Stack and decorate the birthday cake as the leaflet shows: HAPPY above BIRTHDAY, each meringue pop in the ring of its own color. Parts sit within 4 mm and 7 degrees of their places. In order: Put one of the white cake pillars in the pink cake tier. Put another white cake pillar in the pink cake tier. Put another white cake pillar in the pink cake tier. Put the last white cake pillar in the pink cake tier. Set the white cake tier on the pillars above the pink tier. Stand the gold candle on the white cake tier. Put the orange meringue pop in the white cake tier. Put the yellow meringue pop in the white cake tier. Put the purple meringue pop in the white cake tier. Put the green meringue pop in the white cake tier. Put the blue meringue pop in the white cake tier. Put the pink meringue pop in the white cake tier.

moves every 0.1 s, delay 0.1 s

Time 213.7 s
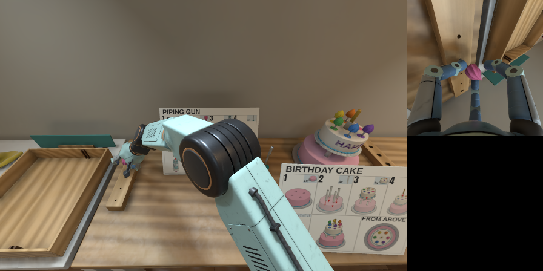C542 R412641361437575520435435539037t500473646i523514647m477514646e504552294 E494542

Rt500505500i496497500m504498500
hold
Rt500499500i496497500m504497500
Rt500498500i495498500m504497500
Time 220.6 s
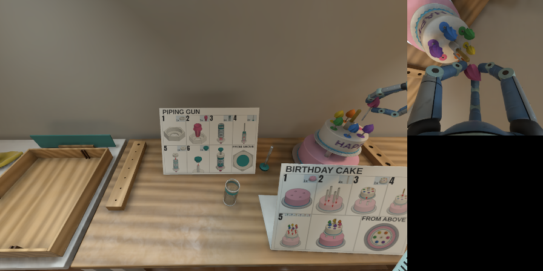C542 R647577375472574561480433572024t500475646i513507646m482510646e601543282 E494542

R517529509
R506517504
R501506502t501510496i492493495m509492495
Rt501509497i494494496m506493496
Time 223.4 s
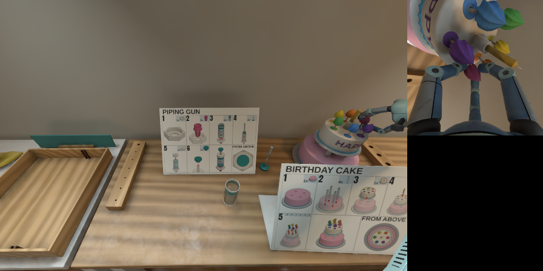C542 R654597379471573562485432572025t500474646i513507646m482510646e605550285 E494542

hold
Rt500507497i496496497m505495497
Rt500502499i498498499m502498499
Rt500499500i501500500m499501500
Rt500497500i503502500m497502500
Rt500495500i504503500m496503500
Rt500495500i511507500m495503500
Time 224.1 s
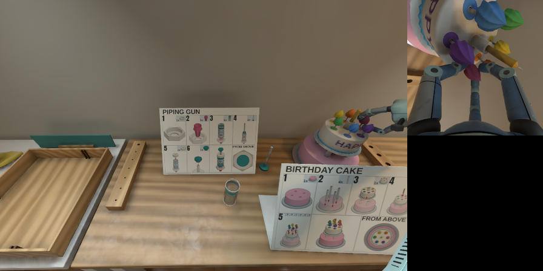C542 R654597379470573562485432572030t500472647i515509646m480512646e605551285 E494542

Rt500498500i510505500
Rt500503500i507503500
R501499499t500503500i503501500
R503491494
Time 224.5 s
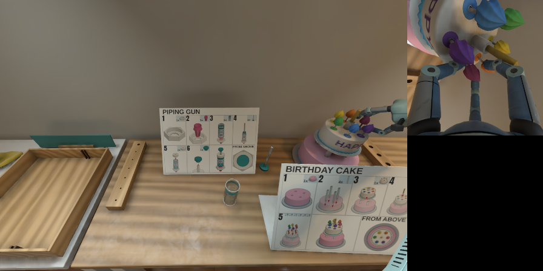C542 R654597379470573562485432572041t500470647i524514646m476514646e606551285 E494542

R505482489t500495500i505503500m495503500
R504473484
R501468483t500495500i505503500m495503500
R497467483499499501500t500493500i507504500m493504500
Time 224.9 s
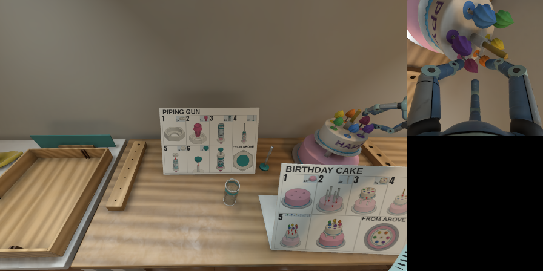C542 R655588374471573562485432572050t500467647i528516646m472516646e605547282 E494542

R493467483
R490465480t500493500i507504500m493504500
R487462477500500500500
R487468479
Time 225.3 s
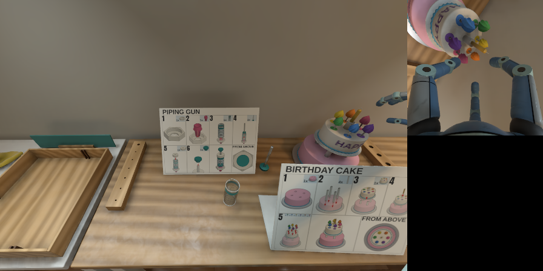C542 R652573366470573562485433572065t500459647i535520646m465520646e600538276 E494542

R491477484501500500500i501501500
R496488492
R499496497500500500500
hold
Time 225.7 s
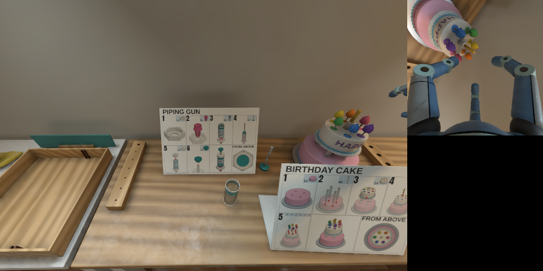C542 R649564360470572562485432572069t500458647i537521646m463521646e597533273 E494542

hold
hold
hold
hold
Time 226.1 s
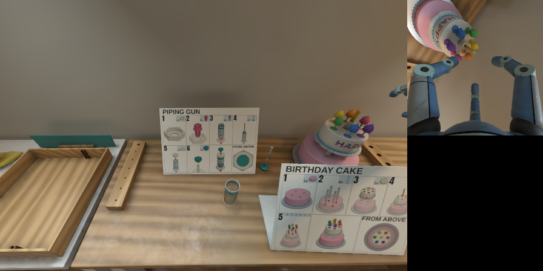C542 R649564360470572562485432572069t500458647i537521646m463521646e597534273 E494542

hold
hold
hold
hold
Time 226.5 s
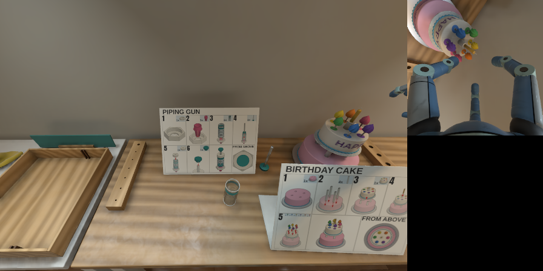C542 R649564360470572562485432572069t500458647i537521646m463521646e597534273 E494542

done
